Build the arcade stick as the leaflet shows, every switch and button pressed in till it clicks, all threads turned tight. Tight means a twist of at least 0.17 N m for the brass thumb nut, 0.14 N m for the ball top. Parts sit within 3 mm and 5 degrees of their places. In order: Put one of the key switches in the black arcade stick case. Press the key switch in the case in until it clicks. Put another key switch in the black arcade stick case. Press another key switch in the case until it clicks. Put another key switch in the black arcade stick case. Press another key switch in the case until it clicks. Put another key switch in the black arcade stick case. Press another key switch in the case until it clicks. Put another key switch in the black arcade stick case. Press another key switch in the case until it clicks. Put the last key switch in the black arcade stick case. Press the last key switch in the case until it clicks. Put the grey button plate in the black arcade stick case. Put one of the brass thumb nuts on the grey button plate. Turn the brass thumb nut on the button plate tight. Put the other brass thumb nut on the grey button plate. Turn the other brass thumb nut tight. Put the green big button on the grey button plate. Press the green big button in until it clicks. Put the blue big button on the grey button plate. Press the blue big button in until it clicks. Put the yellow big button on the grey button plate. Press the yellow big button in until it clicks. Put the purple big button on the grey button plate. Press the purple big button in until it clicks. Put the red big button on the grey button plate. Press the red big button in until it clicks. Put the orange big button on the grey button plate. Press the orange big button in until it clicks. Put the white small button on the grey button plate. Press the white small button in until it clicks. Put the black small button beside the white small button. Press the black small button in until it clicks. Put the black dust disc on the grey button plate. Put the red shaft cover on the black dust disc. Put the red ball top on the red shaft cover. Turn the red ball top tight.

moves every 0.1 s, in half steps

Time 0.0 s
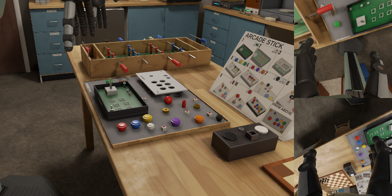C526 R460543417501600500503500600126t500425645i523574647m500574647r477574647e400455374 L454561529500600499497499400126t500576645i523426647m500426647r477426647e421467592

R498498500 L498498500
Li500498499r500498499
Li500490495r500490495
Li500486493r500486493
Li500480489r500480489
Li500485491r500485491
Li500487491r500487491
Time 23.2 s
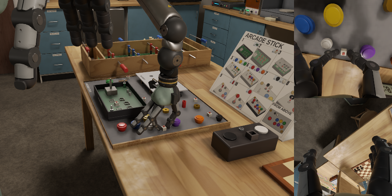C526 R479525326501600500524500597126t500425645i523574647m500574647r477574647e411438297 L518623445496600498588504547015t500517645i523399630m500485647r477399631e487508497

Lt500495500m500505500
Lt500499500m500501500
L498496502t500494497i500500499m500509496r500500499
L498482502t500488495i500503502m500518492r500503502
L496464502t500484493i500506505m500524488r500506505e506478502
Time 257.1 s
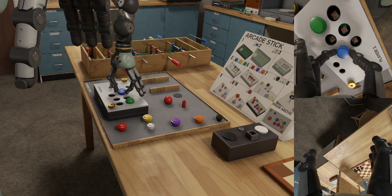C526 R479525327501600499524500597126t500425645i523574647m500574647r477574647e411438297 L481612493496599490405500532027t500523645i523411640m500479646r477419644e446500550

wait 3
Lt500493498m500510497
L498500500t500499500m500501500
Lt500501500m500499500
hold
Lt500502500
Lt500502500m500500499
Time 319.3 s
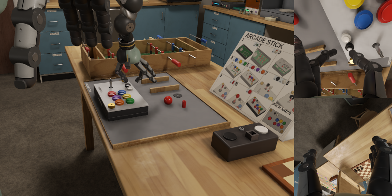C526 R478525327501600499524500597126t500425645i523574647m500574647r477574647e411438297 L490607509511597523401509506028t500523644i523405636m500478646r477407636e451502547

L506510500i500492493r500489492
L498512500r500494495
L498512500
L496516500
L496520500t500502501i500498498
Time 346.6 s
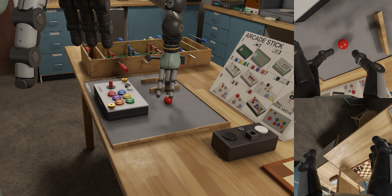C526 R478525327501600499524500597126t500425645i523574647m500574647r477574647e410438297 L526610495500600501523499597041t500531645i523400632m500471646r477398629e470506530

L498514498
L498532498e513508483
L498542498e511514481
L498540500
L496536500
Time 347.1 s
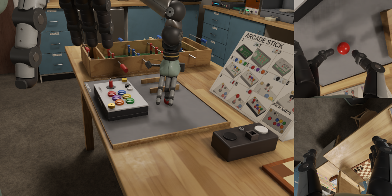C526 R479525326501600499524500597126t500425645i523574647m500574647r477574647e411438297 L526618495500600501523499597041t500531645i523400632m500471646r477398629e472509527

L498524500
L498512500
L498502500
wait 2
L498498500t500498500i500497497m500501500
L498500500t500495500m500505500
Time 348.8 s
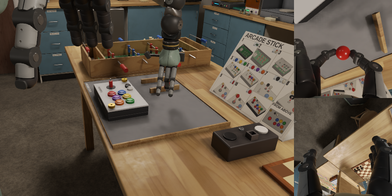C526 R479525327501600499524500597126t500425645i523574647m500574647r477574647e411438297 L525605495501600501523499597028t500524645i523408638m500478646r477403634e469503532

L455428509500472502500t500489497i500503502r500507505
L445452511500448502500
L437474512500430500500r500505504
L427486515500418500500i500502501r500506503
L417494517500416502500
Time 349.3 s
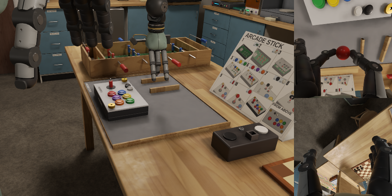C526 R479525327501600499524500597126t500425645i523574647m500574647r477574647e411438297 L510593498501600502473499596028t500524645i523411640m500478647r477412640e458498543

L409496518500414502500i500503502r500504502
L407498518500414500500i500504502r500505503
L407498518498416500500i500503502r500506503
L405498518498416500500
L409498518500416502500i500502501m500517494r500502501
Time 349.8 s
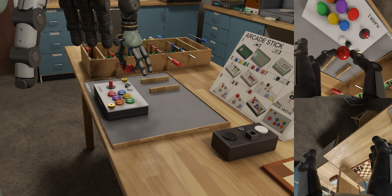C526 R478525327501600499524500597126t500425645i523574647m500574647r477574647e411438297 L485592503501600502412500548028t500524645i523415642m500478647r477420644e441494553

L415500517500420502500i500501500r500502501
L425502515498430500500
L447510511498452500500i500501500
L472518504500476502500i500503501
L488514501
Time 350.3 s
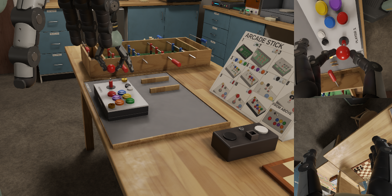C526 R478525327501600499524500597126t500425645i523574647m500574647r477574647e411438297 L469595507500600501400500497028t500524645i523418643m500478647r477422645e430490557

Li500504502
hold
hold
L494510500
L494524500
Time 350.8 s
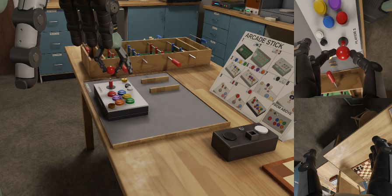C526 R478525327501600499524500597126t500425645i523574647m500574647r477574647e411438297 L469596507500600501400500497028t500524645i523422645m500478647r477422645e430490557

L496524500
L500516500500500498500
L500510504
L496508506
L496506502
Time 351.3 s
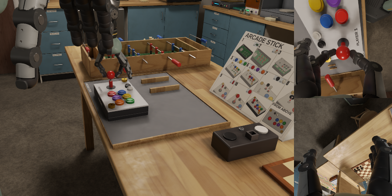C526 R479525327501600499524500597126t500425645i523574647m500574647r477574647e411438297 L469601508500600502400500497028t500524645i523422645m500478647r477422645e431491557

L498504498
L498504498
hold
L498500500
hold
hold
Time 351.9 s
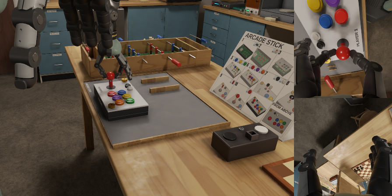C526 R478525327501600499524500597126t500425645i523574647m500574647r477574647e411438297 L468602508500600502400500497028t500524645i523422645m500478646r477422645e431492557

L498500500500548500500
L498498500500598500500
L498498500500616500500
L498498500500616500500
L498498500502618500500
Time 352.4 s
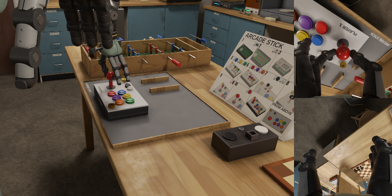C526 R479525327501600499524500597126t500425645i523574647m500574647r477574647e411438297 L468602508500600502435499576028t500524645i523422645m500478646r477422645e431492557

L498498500502618500500
L498498500500618500500
L498498500500618500500
L498498500500618498500
L498498500500618498500
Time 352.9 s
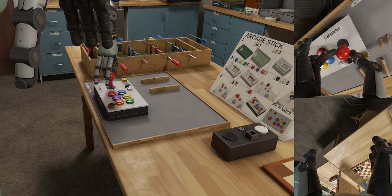C526 R479525327501600499524500597126t500425645i523574647m500574647r477574647e411438297 L468602508501600502540498592028t500524645i523422645m500478646r477422645e431491557

L498498500502616500500
L500498500502616500500
L500498500500616500500
L498498500500618500500
L498498500500618498500
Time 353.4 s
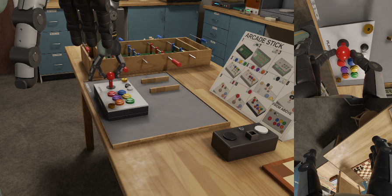C526 R479525327501600499524500597126t500425645i523574647m500574647r477574647e411438297 L468602508501600502600499507028t500524645i523422645m500478646r477422645e431491557

L500498500500616498500
L500498500500618498500
L498498498500616498500
L498498498502618498500
L500498498502618500500
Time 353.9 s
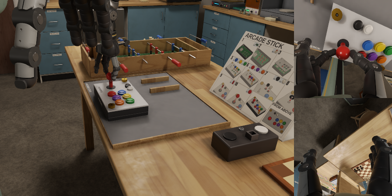C526 R478525327501600499524500597126t500425645i523574647m500574647r477574647e411438297 L469602508502600502550501414028t500524645i523422645m500478646r477422645e431491557

L498498498500618500500
L498498498500616500500
L498498498500618500500
L498498498500612500500
L498498498500570500500
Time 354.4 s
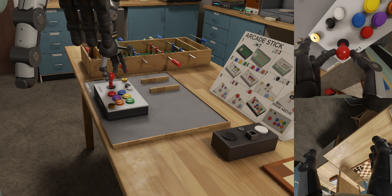C526 R479525327501600499524500597126t500425645i523574647m500574647r477574647e411438297 L469602508501600502451502413028t500524645i523422645m500478646r477422645e431491557

hold
hold
hold
L498498500t500495499m500508498
L500498502500496500500t500501500m500501500
L500498502500486500500m500499500
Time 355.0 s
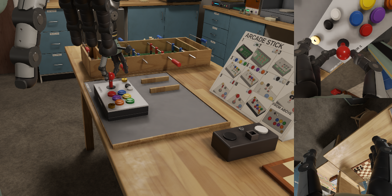C526 R478525327501600499524500597126t500425645i523574647m500574647r477574647e411438297 L469602508500600501450501413030t500526645i523422645m500478647r477422645e431491557

L498498502500470498500
L498498500500436498500t500500499m500499500
L498498500500402500500m500498500
L498500500498386500500t500502500m500497500
L496500500500386500500t500502500
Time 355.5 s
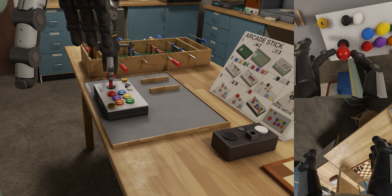C526 R479525327501600499524500597126t500425645i523574647m500574647r477574647e411438297 L469602508501600501525501403034t500527645i523422645m500475647r477422645e431491557

L494498500500386500500t500502500
L494498498500386500500t500501500i500497499r500497499
L496498498500384500500i500487492r500487492
L498498498500384500500i500483490r500486492
L498498498500386500500i500484489r500486492
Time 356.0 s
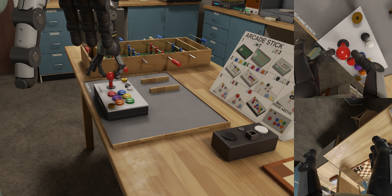C526 R479525327501600499524500597126t500425645i523574647m500574647r477574647e411438297 L468602508501600502597499477037t500528645i523409638m500474647r477410639e431491557

L498500498500386500500i500488491r500488491
L498498498500386500500i500492493r500491492
L498498498500384498500r500496497
L498498498500386498500i500497497
L498498498500386500500i500498499r500496497
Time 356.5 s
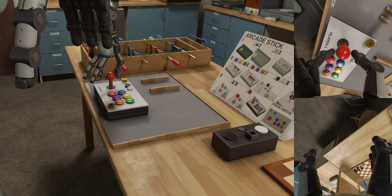C526 R479525327501600499524500597126t500425645i523574647m500574647r477574647e411438297 L469602507501600503566497575037t500528645i523399630m500474647r477401633e432491557

L498498500498384500500r500496496
L498500500498386500500
L500498500500386500500r500497497
L500498498500384500500r500498498
L498498500500382500500
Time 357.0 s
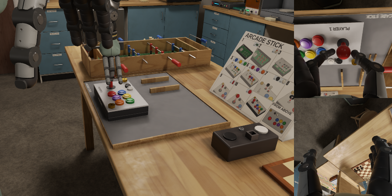C526 R479525327501600499524500597126t500425645i523574647m500574647r477574647e411438297 L469602508501600503475498597037t500528645i523397629m500474647r477401632e432492557

L498498500500386500500
L498498500500384500500
L498498500498386500500r500497498
L498498500498384500500
L498498500500384500500r500496496
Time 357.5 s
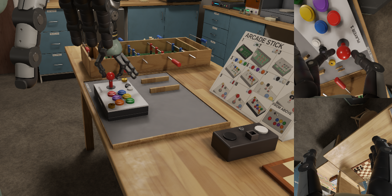C526 R479525327501600499524500597126t500425645i523574647m500574647r477574647e411438297 L469602508500600502401500512037t500528645i523397629m500474647r477400632e432491557

L498498502500386500500r500497497
L498500502500394500500
L498498500500432500500
L498498498
hold
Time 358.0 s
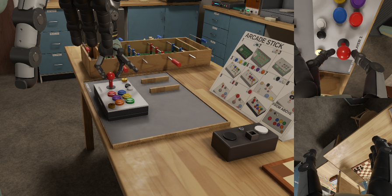C526 R479525327501600499524500597126t500425645i523574647m500574647r477574647e411438297 L469602508500600501412501452037t500528645i523397629m500474647r477398629e432491557

hold
L498498500500504498500t500497500m500503500
L498498498500510498500t500495500m500505500
L498498498500528500500
L498498498502550500500t500501500m500505500
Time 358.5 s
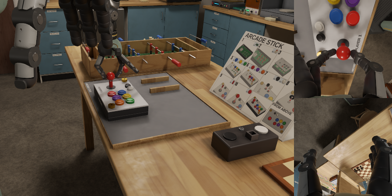C526 R478525327501600499524500597126t500425645i523574647m500574647r477574647e411438297 L469602508500600501406501466031t500526645i523397629m500477647r477398629e432491557

L498498500502578500500t500498499m500503499
L498498500500602500500t500493498i500502502m500509497r500503503
L498500498500612500500t500488497i500506505m500514495r500506505
L498500498500614500500t500488497i500508506m500515495
L496498498502614500500t500488497i500507506m500515495r500506505
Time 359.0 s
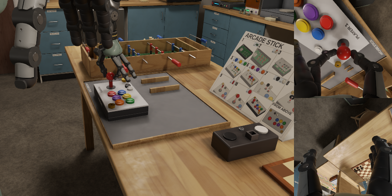C526 R478525327501600499524500597126t500425645i523574647m500574647r477574647e411438297 L469602508500600502418499557028t500525645i523404635m500479646r477403634e432492557

L498498498502612500500i500506505r500506505
L498498498500614500500i500507504r500507505
L498498498500612500500r500507505
L498498500500614500500
L498498500500612500500r500505503
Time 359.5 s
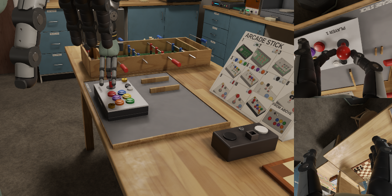C526 R478525327501600499524500597126t500425645i523574647m500574647r477574647e411438297 L469602507501600503511497599028t500525645i523415643m500479646r477411640e432492557

L498498500500612500500
L498498500500614500500
L498498500502612500500r500503501
L498498500502612498500
L498498500500612500500r500503502
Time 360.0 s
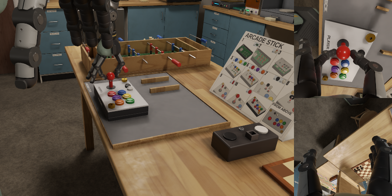C526 R479525327501600499524500597126t500425645i523574647m500574647r477574647e411438297 L468602508501600503592498539028t500525645i523416643m500479646r477417643e432491557

L498498500500614500500r500505502
L498498500500614500500
L498498500500614498500r500502501
L498498500500612498500r500502501
L498498500502614500500
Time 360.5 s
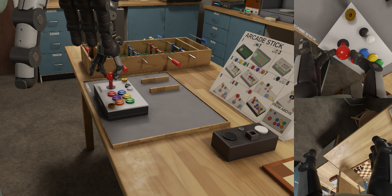C526 R479525327501600499524500597126t500425645i523574647m500574647r477574647e411438297 L468602508502600502579500439028t500525645i523416643m500478646r477421645e431490557

L498498500502612500500
L500498500500612500500
L500498500500612500500
L500498500500614500500
L500498500500614500500
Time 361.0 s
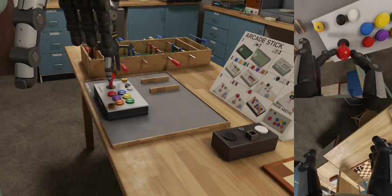C526 R478525327501600499524500597126t500425645i523574647m500574647r477574647e411438297 L469602508501600502496502400028t500525645i523416643m500479646r477422645e432491557

L500498500500606500500
L500498500500566498500
L498498500500522498500
L498498500500504500500
hold
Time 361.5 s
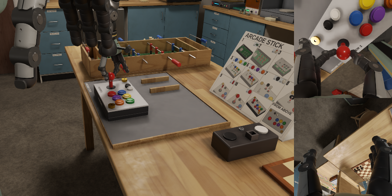C526 R478525327501600499524500597126t500425645i523574647m500574647r477574647e411438297 L469602508501600501447502415028t500525645i523416643m500479646r477422645e432490557

hold
L498498500500498500500t500492497i500496498m500512496
L498498500500494500500t500497499i500499499m500504499
L500498500500484500500t500501500i500501500m500499500
L498498500500470498500i500501501
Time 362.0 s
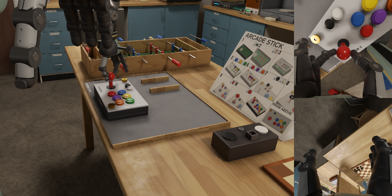C526 R479525327501600499524500597126t500425645i523574647m500574647r477574647e411438297 L469602508501600501455502411031t500526645i523416643m500478646r477422645e432491557

L498498500500436498500m500499500
L496500500500404500500t500501500m500499500
L496498498500388500500t500502500i500498499m500497500r500495498
L496498498500386500500t500503500i500497498m500497500
L496498500498384500500t500502500i500496498r500495497
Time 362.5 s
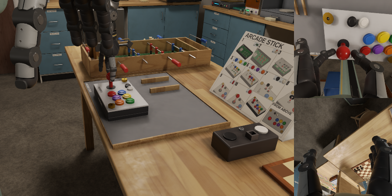C526 R479525327501600499524500597126t500425645i523574647m500574647r477574647e411438297 L469602508502600502545501411036t500529645i523414642m500475647r477418644e432490557

L496500500498386500500t500500499i500493495r500489493
L496498498500386500500t500499500i500491494r500487492
L498498496500384500500i500488491r500485490
L498498498500382500500i500490492r500488491
L498498498500384500500i500494495
